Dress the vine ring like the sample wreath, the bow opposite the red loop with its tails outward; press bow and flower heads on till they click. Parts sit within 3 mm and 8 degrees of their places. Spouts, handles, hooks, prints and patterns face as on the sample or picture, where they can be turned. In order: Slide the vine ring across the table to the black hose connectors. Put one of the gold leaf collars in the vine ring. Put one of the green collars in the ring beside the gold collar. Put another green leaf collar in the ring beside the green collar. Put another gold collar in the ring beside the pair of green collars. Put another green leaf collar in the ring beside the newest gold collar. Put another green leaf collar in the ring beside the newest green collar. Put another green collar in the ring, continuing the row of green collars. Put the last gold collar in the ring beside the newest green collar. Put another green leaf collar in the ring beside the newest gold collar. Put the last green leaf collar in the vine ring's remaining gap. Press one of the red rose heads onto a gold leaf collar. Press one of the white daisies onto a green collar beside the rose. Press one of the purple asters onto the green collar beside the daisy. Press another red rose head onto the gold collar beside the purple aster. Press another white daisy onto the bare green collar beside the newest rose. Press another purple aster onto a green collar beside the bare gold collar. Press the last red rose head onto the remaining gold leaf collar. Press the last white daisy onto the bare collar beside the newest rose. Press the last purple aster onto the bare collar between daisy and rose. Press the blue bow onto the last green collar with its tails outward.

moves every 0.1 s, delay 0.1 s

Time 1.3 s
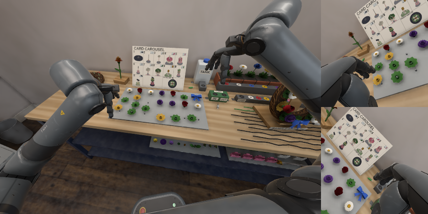C545 R560559356500600499485501599096t517487622i529606624m506607625r482607621e619558278 L447584333499600500515500401096t517513622i529394623m506393625r482393621e395591265 E492546

hold
R500498500 L500498500
R500493500e500493500 L500493500e500493500
R500485500e500485500 L500486500e500485499
R500479499e500479500 L500479499e500479500
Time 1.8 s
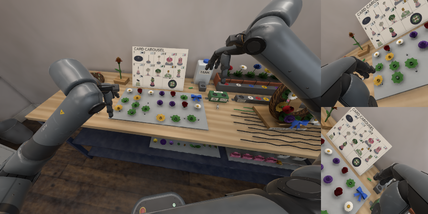C545 R560559356500600499485501599096t517487622i529606624m506607625r482607621e619558278 L447583333499600500515500401096t517513622i529394623m506393625r482393621e395590265 E492546

R500475499e500477501 L500475499e500478502
R500475500e499477501 L500475500e501478503
R500477500e500479501 L500477500e501479502
R500481500e500481500 L500480500e500480500
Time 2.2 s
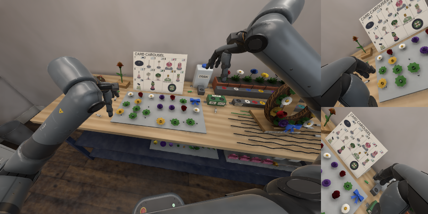C545 R560557356500600499485501599096t517487622i529606624m506607625r482607621e619557278 L447582333499600500516500401096t517513622i529394623m506393625r482393621e395590266 E492546

R500482500e500481500 L500481500e499480499
R500480500e500480500 L500480500e500480500
R500479500e500479500 L500480500e500480500
R500480500e500480500 L500480500e500480499
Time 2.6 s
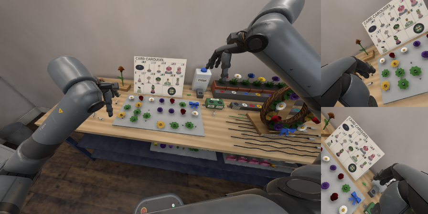C545 R560557356500600499485501599096t517487622i529606624m506607625r482607621e619557278 L447582334499600500515500401096t517513622i529394623m506393625r482393621e395590266 E492546

R500480500e500480500 L500480500e500479499
R500480500e500479499 L500480500e500479499
R500483499e501481498 L500483500e499481497
R500490499e501487498 L500490500e499486496
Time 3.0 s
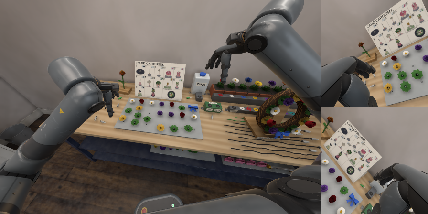C545 R560558356500600499485501599096t517487622i529606624m506607625r482607621e619558278 L447583334499600500515500401096t517513622i529394623m506393625r482393621e395590265 E492546

hold
hold
L499499500
hold
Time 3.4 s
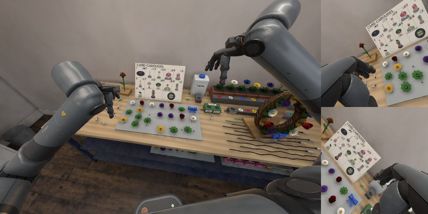C545 R560560356500600499485501599096t517487622i529606624m506607625r482607621e619558277 L447584333499600500515500401096t517513622i529394623m506393625r482393621e395591264 E492546

hold
B500500502
R500499500 B500500509
B500500522
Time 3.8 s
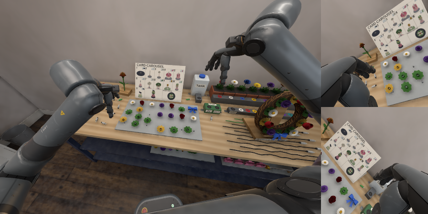C545 R560559356500600499485501599096t517487622i529606624m506607625r482607621e619558278 L447584333499600500515500401096t517513622i529394623m506393625r482393621e395591264 E492546

R498500501 B500500537
B500500549
R496499500 L497500499 B500500558
B500500565
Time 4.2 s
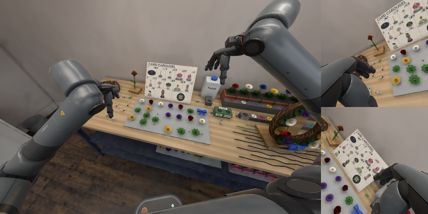C545 R560559357500600499485501599096t517487622i529606624m506607625r482607621e620558275 L447584333499600500515500401096t517513622i529394623m506393625r482393621e396591267 E492546

L499500499 B500500571
B500500575
B500500577
R499499500 B500500576
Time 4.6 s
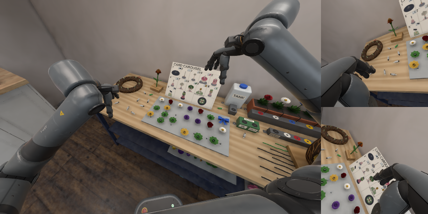C545 R560559357500600499485501599096t517487622i529606624m506607625r482607621e619558278 L446584333499600500515500401096t517513622i529394623m506393625r482393621e394591264 E492546

B500500574
B500500569
B500500561
R501500499 B500500551
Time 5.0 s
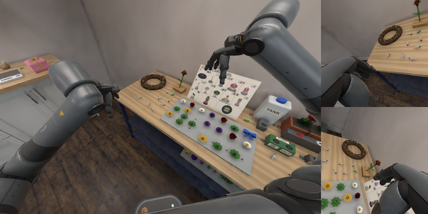C545 R560559357500600499485501599096t517487622i529606623m506607625r482607621e620558275 L446584333499600500515500401096t517513622i529394623m506393625r482393621e396591266 E492546

B500500540
R502500499 L502500500 B500500528
B500500515
R503500499 L502499500 B503500504
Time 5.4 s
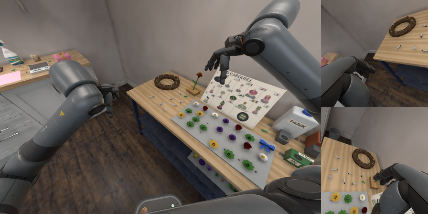C545 R560559356500600499485501599096t517487622i529606623m506607625r482607621e619558277 L447584333499600500515500401096t517513622i529394623m506393625r482393621e395591265 E492546

B514500499
B529500498
B543500499
B551500500
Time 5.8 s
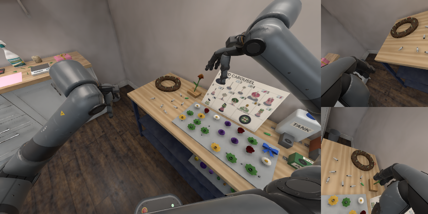C545 R560559357500600500485500599096t517487622i529606623m506607625r482607621e619558278 L447583334499600501515501401096t517513622i529394623m506393625r482393621e395591264 E492546

B554500500
L500500501 B549500500
B537500499
R501497494 B522500500
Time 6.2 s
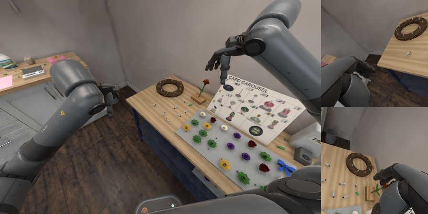C546 R560560356500600498485502599096t517487622i529606623m506607625r482607621e620558274 L447584333499600499515499401096t517513622i529394623m506393625r482393621e395591261 E492546

B507500499
B500500494
B499500487
B500500478
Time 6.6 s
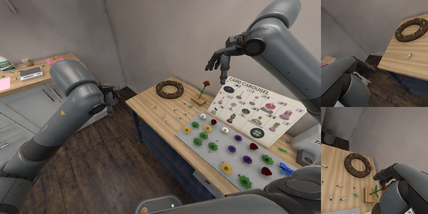C545 R560559356500600499485501599096t517487622i529606623m506607625r482607621e619558279 L447584334499600500515500401096t517513622i529394623m506393625r482393621e395591265 E492546

B500500470
L501501503 B500500462
R502500499 L502500500 B500500456
B500500450
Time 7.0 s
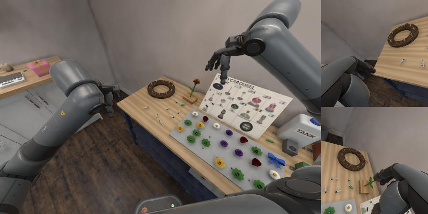C545 R560559356500600499485501599096t517487622i529606623m506607625r482607621e619558277 L447584333499600500515500401096t517513622i529394623m506393625r482393621e395591264 E492546

B500500444
B500500439
L500500501 B500500433
R501500500 B500500428
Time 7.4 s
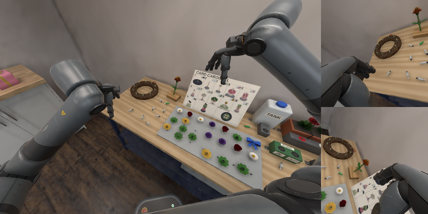C545 R561559356500600499485501599096t517487622i529606623m506607625r482607621e619558277 L447584334499600500515500401096t517513622i529394623m506393625r482393621e395591265 E492546

B500500424
L501499499 B500500420
B500500418
B500500417
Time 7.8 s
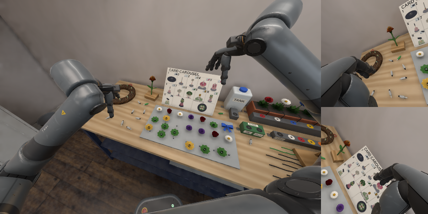C545 R561559356500600499485501599096t517487622i529606623m506607625r482607621e619558277 L447584334499600500515500401096t517513622i529394623m506393625r482393621e395591265 E492546

L500500500 B500500416
B500500415
B500500416
B500500418
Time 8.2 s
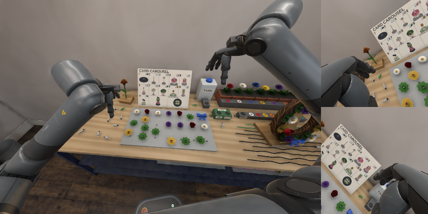C545 R561559356500600499485501599096t517487622i529606623m506607625r482607621e619558277 L447584334499600500515500401096t517513622i529394623m506393625r482393621e395591265 E492546

B500500421
B500500422
B500500426
B500500431
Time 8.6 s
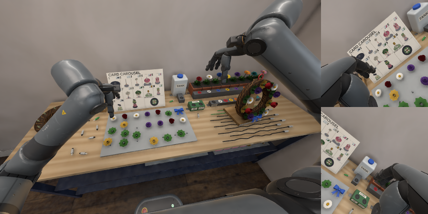C545 R561559356500600499485501599096t517487622i529606623m506607625r482607621e617558280 L447584334499600500515500401096t517513622i529394623m506393625r482393621e394591262 E492546

B500500436
L499500499 B500500440
B500500446
R499500500 B500500453
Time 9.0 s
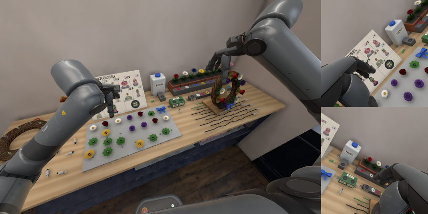C545 R561559356500600499485501599096t517487622i529606623m506607625r482607621e619558277 L447584334499600500515500401096t517513622i529394623m506393625r482393621e395591265 E492546

L499500500 B500500461
B500500467
R498499500 B500500474
L499500499 B500500482
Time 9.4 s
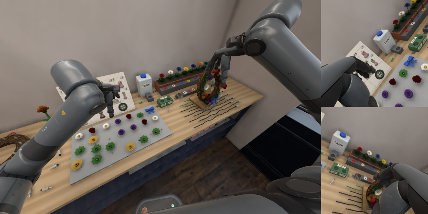C545 R560559356500600499485501599096t517487622i529606623m506607625r482607621e619558278 L447584334499600500515500401096t517513622i529394623m506393625r482393621e395591265 E492546

L498500499 B500500490
R499500500
hold
hold
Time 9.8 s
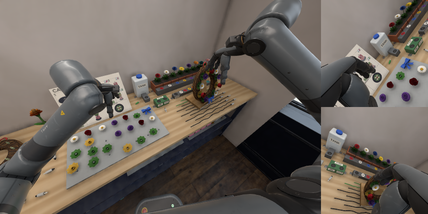C545 R560559356500600499485501599096t517487622i529606623m506607625r482607621e619558278 L447584333499600500515500401096t517513622i529394623m506393625r482393621e395591264 E492546

hold
hold
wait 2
Lr501516502
Lr504543493
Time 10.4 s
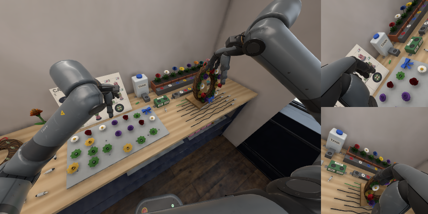C545 R560559356500600499485501599096t517487622i529606623m506607625r482607621e619558278 L447584333499600500515500401096t517513622i529394623m506393625r482393621e395591264 E492546

Lr505561466
Lr503547449
Lr501522459
hold
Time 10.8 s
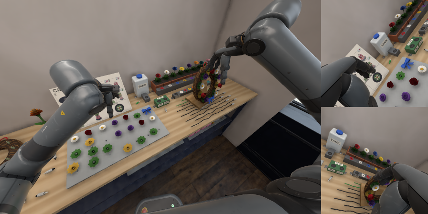C545 R560559356500600499485501599096t517487622i529606623m506607625r482607621e619558278 L447584333499600500515500401096t517513622i529394623m506393625r487456590e395591264 E492546

Lr500501493
Lr500499495
E513501
E539503
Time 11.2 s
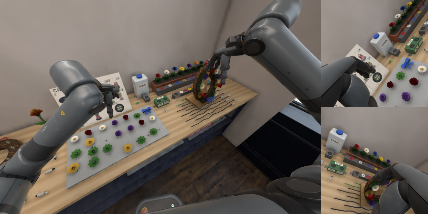C545 R560559356500600499485501599096t517487622i529606623m506607625r482607621e619558277 L447584334499600500515500401096t517513622i529394623m506393625r487460568e395591265 E492546

E573506
E605508
E626510
E634510
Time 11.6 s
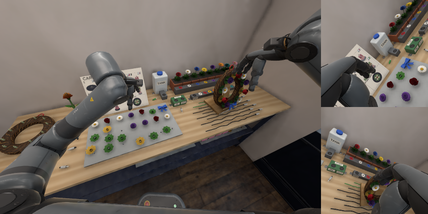C546 R590559338500600499510501599096t517487622i529606623m506607625r482607621e627558247 L475583344499600500490500400096t517513622i529394623m506393625r487460567e407590290 E506547

E626510
E604508
E570505
hold
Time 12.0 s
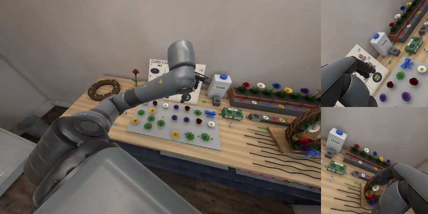C549 R635558270499600499564501577096t517487622i529606623m506607625r482607621e616557174 L543582339499600500436500423096t517513622i529394623m506393625r487460567e457589332 E540550

hold
hold
hold
hold
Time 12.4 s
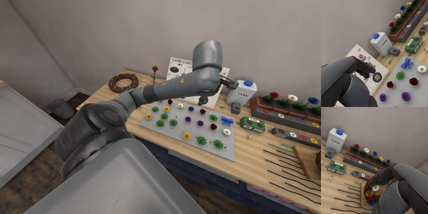C549 R638558258499600499570501571096t517487622i529606623m506607625r482607621e610557164 L552582335499600500430500429096t517513622i529394623m506393625r487460567e466589336 E545550

hold
L499500501
L495500504500499500500e493497501
L490501508500498500500e485494503
L483501514500496500500e475492503
L475501521500493500500e470495500
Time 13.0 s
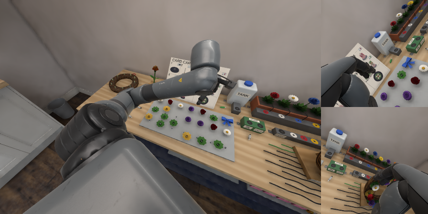C549 R638558258499600499570501571096t517487622i529606623m506607625r482607621e610557164 L549583338499600500432500427096t517513622i529394623m506393625r487460567e459587337 E545550

L467502526500491500500
L461503529500489500500
L458503530500486500500
L457503529500485500500
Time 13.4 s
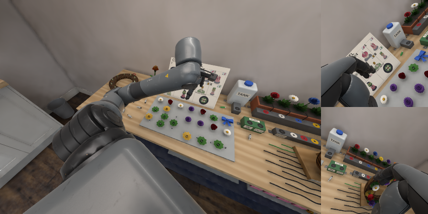C549 R638558258499600499570501571096t517487622i529606623m506607625r482607621e610557164 L534584349500600500443500418096t517513622i529394623m506393625r487460567e445588333 E545550

L455503529500484500500e464498485
L455503527500483501500e462490487
L455503525500483501500
L454503523500483500500e471496482
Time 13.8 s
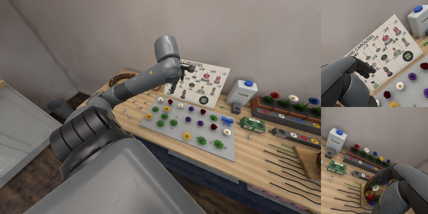C549 R638558258499600499570501571096t517487622i529606623m506607625r482607621e611557164 L515585361500600500465500406096t517513622i529394623m506393625r487460567e430587326 E545550

L454503521500482500500e470493482
L455503519501482501500
L455503518500482501500e478496482
L455503516500482501500e478493482
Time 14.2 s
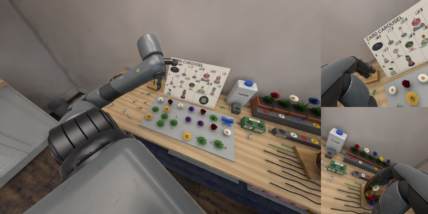C549 R638558258499600499570501571096t517487622i529606623m506607625r482607621e611557164 L495586370500600500491500400096t517513622i529394623m506393625r487460567e419585317 E545550

L454503514500482501500e482498482
L453503513500482500500e485502481
L452503512500482500500e481495480
L450503511500482501500e482494480
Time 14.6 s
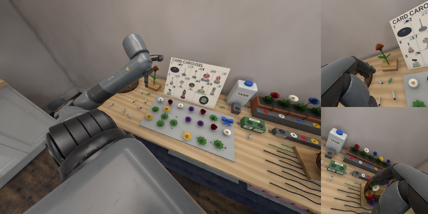C549 R638558258499600499570501571096t517487622i529606623m506607625r482607621e611557164 L477587376500600500514500401096t517513622i529394623m506393625r487460567e413585311 E545550

L450503509500483501500e488501480
L449503507500483500500e492506480
L448504505500483500500e492506480
L449505504500484501500
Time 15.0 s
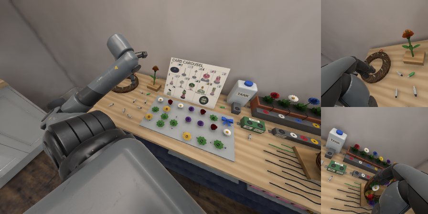C549 R638558258499600499570501571096t517487622i529606623m506607625r482607621e611557164 L455588379500600500540500408096t517513622i529394623m506393625r487460567e407585302 E545550

L448507503500485501500
L450509501500487500500
L454512499500489500500
L461515498500491501500
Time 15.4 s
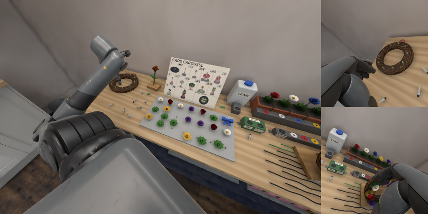C549 R638558258499600499570501571096t517487622i529606623m506607625r482607621e611557164 L432591380501600500559500419096t517513622i529394623m506393625r487460567e405588293 E545550

L473517499500493501500e496502483
L485516499500495501500
L494510500
L499503500501499500500
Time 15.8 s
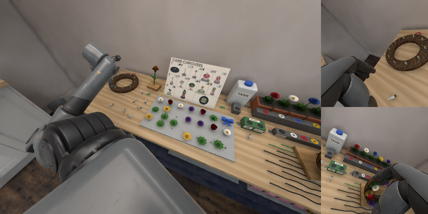C549 R638558258499600499570501571096t517487622i529606623m506607625r482607621e611557164 L420598380500600500567500426096t517513622i529394623m506393625r487460567e404590287 E545550

hold
L500500500500500500500
L500500501
L501503508
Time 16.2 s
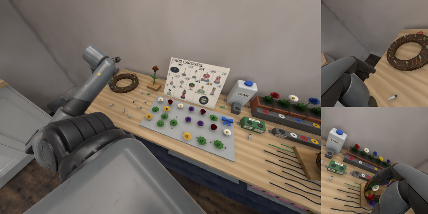C549 R638558258499600499570501571096t517487622i529606623m506607625r482607621e610557164 L419599380500600500568500427096t517513622i529394623m506393625r487460567e404590286 E545550

L502506516500501500500
L502510525500502500500
L502513532500503500500t500497501i500502501m500503500
L503515539500505500500t500492502i499508501m500508500
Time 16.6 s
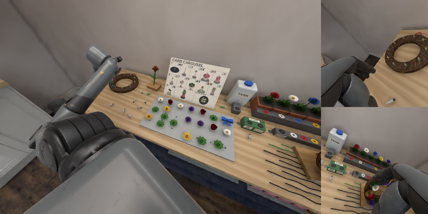C549 R638558258499600499570501571096t517487622i529606623m506607625r482607621e610557164 L420601386500600500567500426096t517513622i529394623m506393625r487460567e405589291 E545550

L504517544501506500500t500488502i499511501m500512500e507492527
L504518545501505500500t500492501i499506500m500510500e508491528
L504519545501506500500t500496500i500504500m500505500
L504521544501506500500t500498499i500503500m500502500
